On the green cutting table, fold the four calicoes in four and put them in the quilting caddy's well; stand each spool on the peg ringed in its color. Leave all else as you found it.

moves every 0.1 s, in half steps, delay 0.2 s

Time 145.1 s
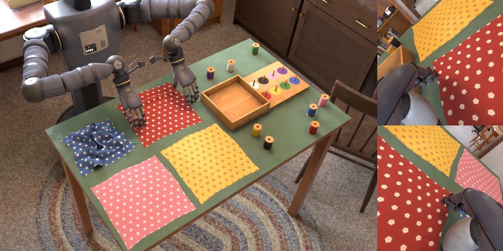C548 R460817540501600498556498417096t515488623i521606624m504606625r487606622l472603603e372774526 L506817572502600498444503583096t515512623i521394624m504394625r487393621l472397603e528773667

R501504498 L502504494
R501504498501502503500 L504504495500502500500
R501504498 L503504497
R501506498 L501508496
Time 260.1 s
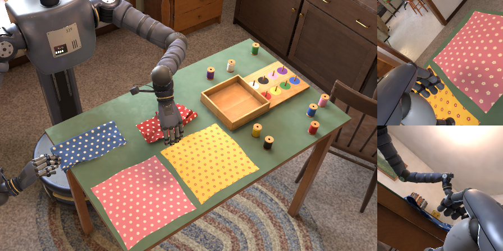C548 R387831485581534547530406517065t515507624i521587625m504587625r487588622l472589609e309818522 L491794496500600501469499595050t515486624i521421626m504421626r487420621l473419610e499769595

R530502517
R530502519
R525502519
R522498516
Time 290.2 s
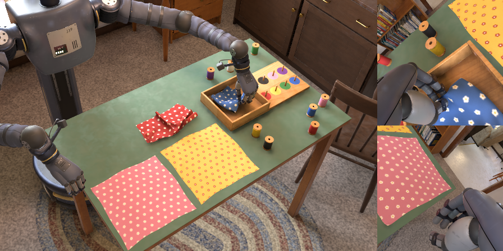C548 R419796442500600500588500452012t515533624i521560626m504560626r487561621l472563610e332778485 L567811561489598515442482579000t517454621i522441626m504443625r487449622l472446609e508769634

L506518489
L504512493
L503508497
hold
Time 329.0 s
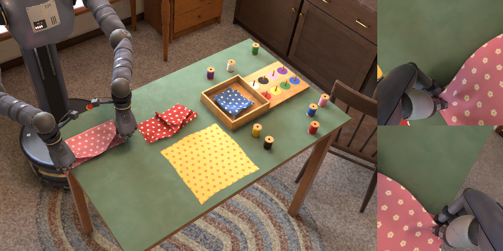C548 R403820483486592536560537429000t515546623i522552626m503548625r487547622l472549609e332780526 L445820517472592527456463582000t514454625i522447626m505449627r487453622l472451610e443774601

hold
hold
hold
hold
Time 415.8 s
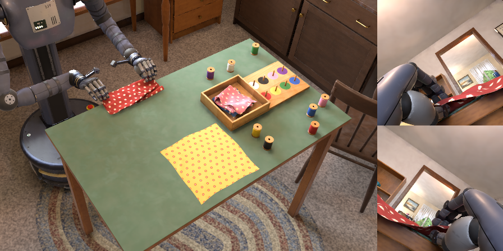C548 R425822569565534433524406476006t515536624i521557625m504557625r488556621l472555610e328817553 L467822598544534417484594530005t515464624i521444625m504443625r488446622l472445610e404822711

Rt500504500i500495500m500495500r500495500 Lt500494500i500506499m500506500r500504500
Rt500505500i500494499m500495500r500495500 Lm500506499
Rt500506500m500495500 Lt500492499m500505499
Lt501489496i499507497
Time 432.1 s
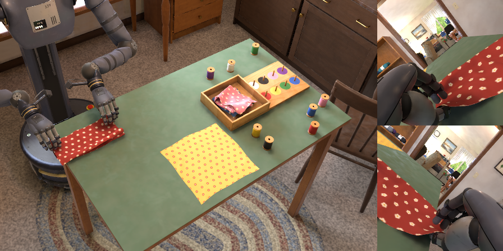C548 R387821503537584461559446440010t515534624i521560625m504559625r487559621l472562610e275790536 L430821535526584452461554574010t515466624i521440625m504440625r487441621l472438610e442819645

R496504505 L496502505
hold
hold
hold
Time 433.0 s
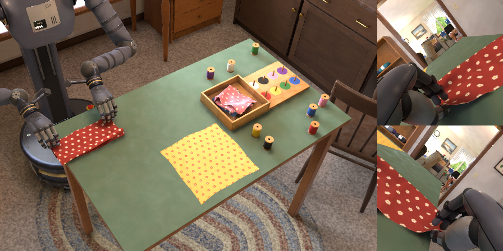C548 R385822505537584461559446440003t515538624i521555626m504556625r487556621l472557610e273790536 L429821537526584452461554575003t515463624i521444625m504445625r487444622l473443610e442820647

Rt500504500i500494499m500495500r500495500l500494499 Lt500496500i500505499m500505500r500505500l500506499
Rt500506499i500494498m500495500r500496500 Lt500494500i500506499m500504500r500504500
Rt500507499m500495500 Lt500493499
Rt501507498i499496499m501499499 Lt500494498i500504499m500502499
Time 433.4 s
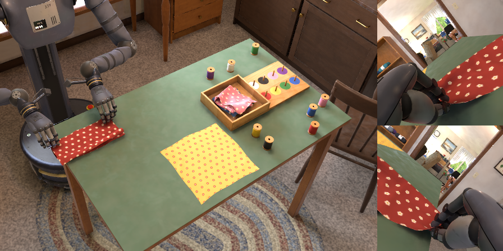C548 R385821505537584461559446440000t515540625i521552626m504552625r487550622l472551610e274790536 L429821537526584452461554575000t515461625i521447626m504450626r487449622l472449610e442820647

Rt502515494i498492497m501497497 Lt501485494i499509496m501505497
R501502498t503523490i498487495m501494496 L503502499501498503500t502477491i498514495m501507496
R501498498503500499500t503525489i498486494 L501500498t502475489i498514494m501508496
R501492496 L501494496501500503500
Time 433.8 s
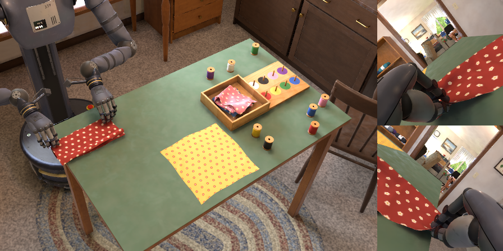C548 R385821505537584461559446440000t514541625i521551626m504551625r487547622l472549609e274790536 L429821537526584452461554574000t515459625i522449626m504452626r487453622l472451609e442820647

R504484495502498501500t504524490 L503486492
R507478492503498503500 L507478492504500501500
R508472488503500503500 L508472488
R508476490 L508476488
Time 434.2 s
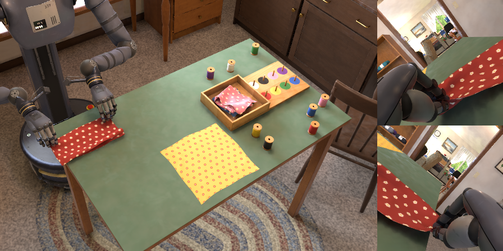C548 R386818505537585462559447439000t512542624i517551625m504551625r487547622l472549609e273789536 L429819536525585453460553575000t515458624i521448626m504452626r487453622l472451609e442819645

R506488494 L504488493502500501500
Lt503478491
hold
hold
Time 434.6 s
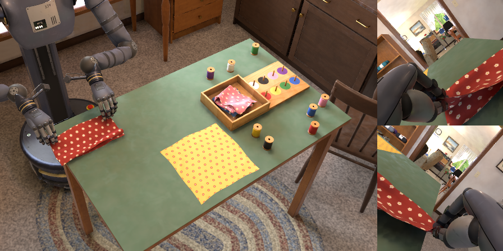C548 R387814503536586463560448438000t512542624i517551626m504551625r487547622l472549609e275787534 L430814535524586455459551576000t515457624i521448626m504452626r487453622l472451609e443817642

hold
R501502496 L504498495501500503500
R503500497501500503500 L504492493501502504500
R504496493 L505484491501504504500
R507496492 L508478490501504504500e513488492
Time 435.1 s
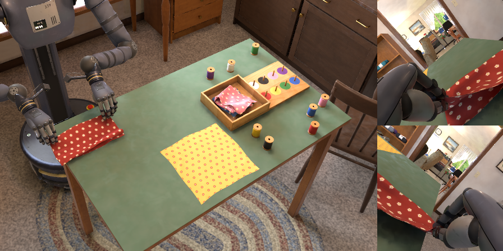C548 R387814503536586463560448438000t512542624i517551626m504551625r487547622l472549609e275787534 L430813535523586455459551576000t515456624i521448626m504452626r487453622l472451609e443817641

R507496492502500501500 L511474487502504507500e515484486
R508494490 L512472485e512484483
R508492490501500503500 L510470482501502504500
R508492490501500503500 L511468480501504504500
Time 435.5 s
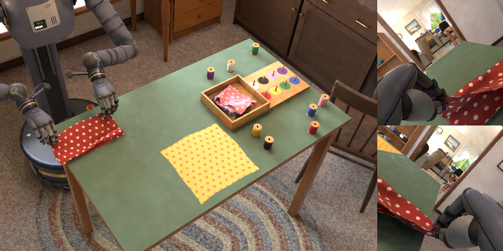C548 R387812502535586464560449438000t512542624i517551626m504551625r487547622l472549609e276786533 L431809533519587455459549577000t515456624i522448626m504452626r487453622l472451609e445814639

R510494491 L513472479502504507500
R510494489502500501500 L514472477
R510494489 L515474475501502504500
R508494488501500503500 L513474475501504504500
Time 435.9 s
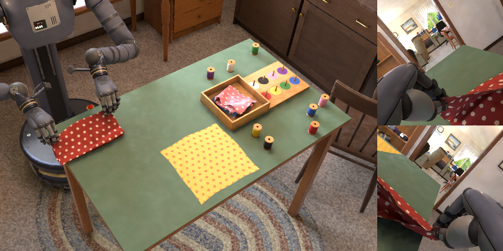C548 R389810501535587465561451438000t512542624i517551626m504551625r487547622l472549609e278785532 L433801529514588455459546579000t515456624i522448626m504452626r487453622l472451609e447811634

R510494491e498484493 L515474475502504505500
R510496491 L515474475502504505500
R510496489502500501500 L517476474500504506500
R510496489 L517478474
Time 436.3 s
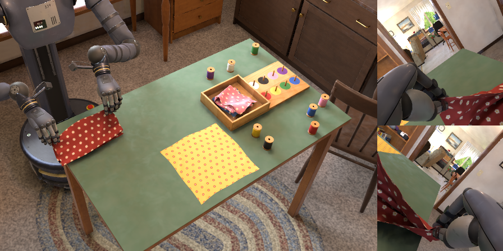C548 R390808499534588466561452437000t512542624i517551626m504551625r487547622l472549609e280784530 L436796525511589456459544580000t515456624i522448626m504452626r487453622l472451609e448806629

R508494488 L515482475501502504500
R508496490 L512482477
R506498494 L510488482
R506500496 L508492488
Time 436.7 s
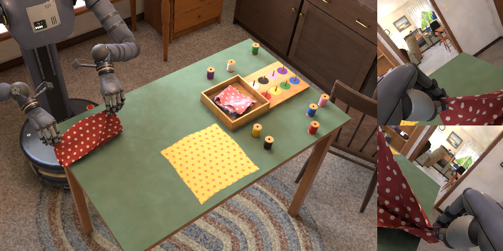C548 R392806497533588466561453437000t512542624i517551626m504551625r487547622l472549609e282783529 L439790520506590456460542581000t515456624i522448626m503452626r487453622l472451609e449802624

R504502495499502502500 L505500491
hold
hold
L503502499
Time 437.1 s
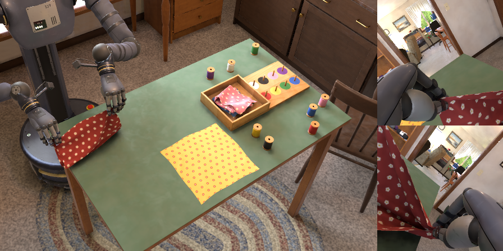C548 R393806496533588466561453437000t512542624i517551626m504551625r487547622l472549609e283783528 L440788518506590456460542581000t515456624i522448626m503452626r487453622l472451609e449800622

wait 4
R501500496 L501500496
R504494495502498501500 L501496496
R505490491 L504492495
R506488489 L504492495
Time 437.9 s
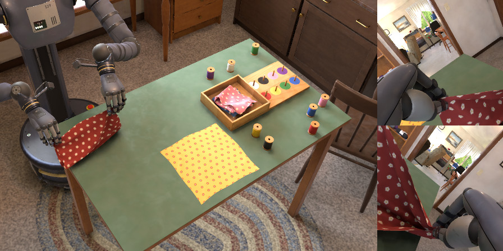C548 R393806496532588466561453437000t512542624i517551626m504551625r487547622l472549609e283783528 L440788518506590456460542581000t515456624i522448626m503452626r487453622l472451609e449800622

R506486489 L504490495
R506486489 L504490495500502500500
R506486489 L504490493
R505486491 L506490494e511486499
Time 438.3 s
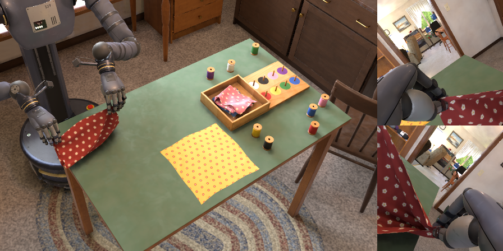C548 R394803495533589467562453437000t512542624i517551626m504551625r487547622l472549609e284781528 L440785517506590456460542581000t515456624i522448626m503452626r487453622l472451609e450798621

R505490491 L504490495e515484501
R504494493 L503494497e516484503
R504498495
hold
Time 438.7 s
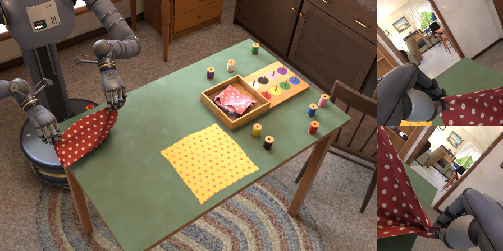C548 R394799493533588467562453437000t512542624i517551626m504551625r487547622l472549609e285780527 L441782517506590456460543581000t515456624i522448626m503452626r487453622l472451609e451796620

hold
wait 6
R499506497 L502506494
R497508497 L503508491
R494508498 L502512488
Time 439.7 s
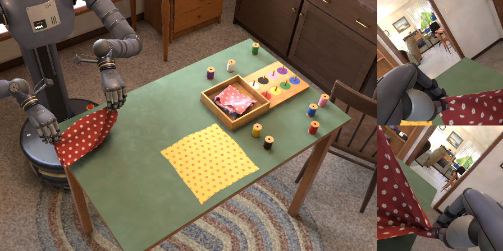C548 R395798493533588467562453437000t512542624i517551626m504551625r487547622l472549609e285780526 L441782517506590456460543581000t515456624i522448626m503452626r487453622l472451609e452795620

R494510498 L501516485
R492512499 L501522484501498498500
R492514499 L500524481
R489516501 L498526480
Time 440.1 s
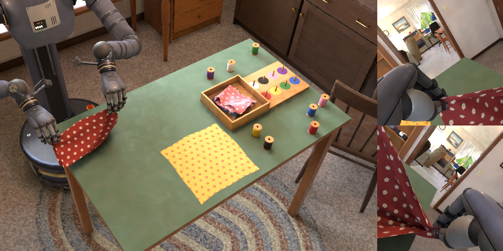C548 R393800493533588467562453437000t512542624i517551626m504551625r487547622l472549609e284780527 L441784515506590456460543581000t515456624i522448626m503452626r487453622l472451609e451795620

R487516500 L498530480501498498500
R487516500 L497532484
R489516501 L493534489
R489516502 L489534494499498497500
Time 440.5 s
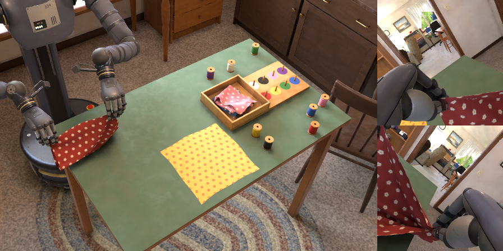C548 R391802493532589467562453437000t512542624i517551626m504551625r487547622l472549609e281780528 L441788512507590456460543581000t515456624i522448626m503452626r487453622l472451609e449796618

R489516501 L488534498
R489516501 L487532502
R489516502 L487530506501500498500
R489516502 L486528510501498498500
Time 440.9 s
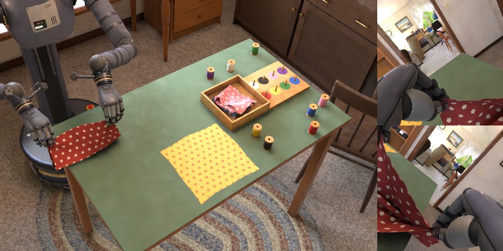C548 R388805494533588467562453437000t512542624i517551626m504551625r487547622l472549609e278780530 L439795510510589456459544580000t515456624i522448626m503452626r487453622l472451609e447799619

R491516501 L485528514501498498500
R491518501 L483526513501498498500
R490516503 L484526516
R490516503 L484524516501498498500e500516519
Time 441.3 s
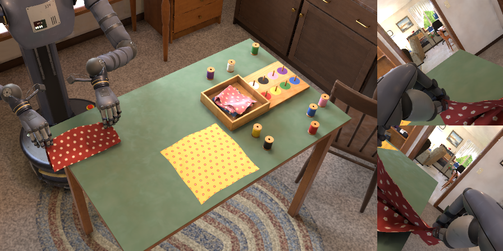C548 R385808495533588467562453437000t512542624i517551626m504551625r487547622l472549609e275781531 L435801513511589456459544580000t515456624i522448626m503452626r487453622l472451609e445803622

R490516503 L483522518
R491516501 L485522518
R492516504 L485522518501498498500
R492518504 L485522518
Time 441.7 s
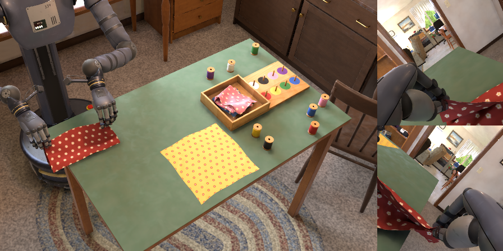C548 R383810496533588467562453437000t512542624i517551626m504551625r487547622l472549609e272781532 L432804516513589457459545579000t515456624i522448626m503452626r487453622l472451609e444807624

R492518504 L485522518
R491516501 L485524520501498498500
R492516504 L485522520
R492516504 L483522519501500498500
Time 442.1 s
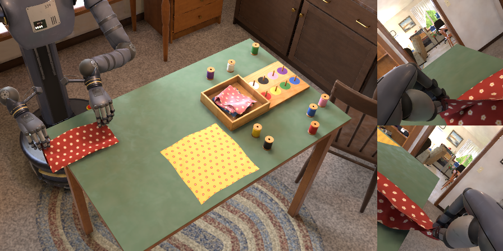C548 R381814497533588467562453437000t512542624i517551626m504551625r487547622l472549609e270781534 L428809521514589457459545579000t515456624i522448626m504452626r487453622l472451609e443810628

R492518504 L485522518501500498500
R492516504 L485524518501498498500
R494516504 L488524517
R494516504 L488524517501498498500
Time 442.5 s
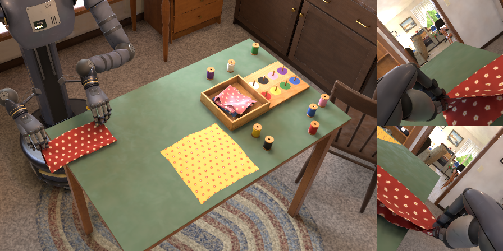C548 R378817498533588467562453437000t512542624i517551626m504551625r487547622l472549609e268782535 L424813526516589457459546579000t515456624i522448626m504452626r487453622l472451609e441814632

R494516504 L488522515e498510518
R495512502 L492520512
R497512501 L495518509
R500510500 L496516505501500498500
